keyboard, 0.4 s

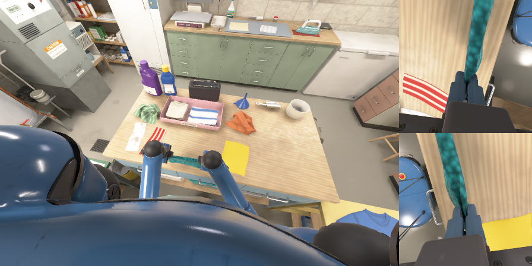R 27 715 257, -11 95 31, 21 -28 94, 8. L -175 716 295, 6 96 27, -21 28 -94, 7. Base. Camera 850, 0 85 53, 100 0 0

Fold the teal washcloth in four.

R> a11 f9 s51 j2 x1 L> a11 f9 s50 k1 x1
